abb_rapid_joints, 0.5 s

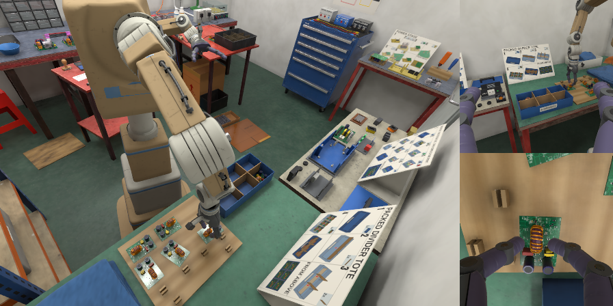R joints 33 84 -104 106 -21 -21 -7, 112 -502 50, 1 -2 -100, -27 96 -2, 26, tips 0 -22 146, 0 21 146. L joints 24 39 -19 102 -66 31 126, 348 105 386, 0 -100 -7, -100 0 -1, 126, tips 0 75 146, 0 -74 147. Torso joints 675. Base. Camera -58 -823 812, 38 59 -71, 89 -43 12
T_ROB_R: MoveAbsJ [33.2,83.9,-103.5,105.8,-20.6,-21.2,-6.9], vmax, fine, tool0;
T_ROB_R: g_MoveTo 26.3;
T_ROB_R: Set_thumb [0.0,-21.9,145.7];
T_ROB_R: Set_index [0.0,21.0,146.4];
T_ROB_L: MoveAbsJ [24.2,39.1,-18.6,101.8,-66.2,31.3,125.5], vmax, fine, tool0;
T_ROB_L: g_MoveTo 126.1;
T_ROB_L: Set_thumb [0.0,74.6,146.0];
T_ROB_L: Set_index [0.0,-74.1,146.5];
Set_torso [674.7];
Set_base [0.0,0.0,0.0];

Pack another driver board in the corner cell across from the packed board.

T_ROB_R: MoveAbsJ [33.0,83.7,-103.6,105.6,-20.3,-21.2,-7.0], vmax, fine, tool0;
T_ROB_R: g_MoveTo 17.5;
T_ROB_R: Set_thumb [0.0,-17.9,145.7];
T_ROB_R: Set_index [0.0,17.0,146.4];
Set_base [0.0,-0.1,0.0];
